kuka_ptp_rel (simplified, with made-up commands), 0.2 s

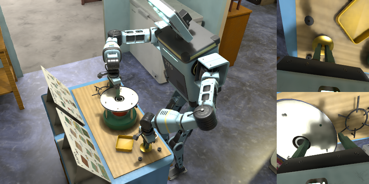R joints 107 23 -90 94 90 -90 71, 484 -74 193, 0 0 -100, 1 -100 0, 98. L joints 105 54 -114 105 -99 65 -127, 446 299 44, 1 0 -100, 0 -100 0, 14. Torso joints 473. Base. Camera 937 1118 1247, -36 -68 -64, -89 45 2

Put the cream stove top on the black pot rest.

R: PTP_REL {A1 0.08, A2 -0.06, A3 -0.03, A4 0.06, A5 -0.07, A6 -0.09, A7 0.11}
R: GRIP(82.0)
L: PTP_REL {A1 -0.01, A2 -0.02, A3 0.00, A4 -0.02, A5 -0.05, A6 -0.03, A7 0.00}
L: GRIP(29.7)
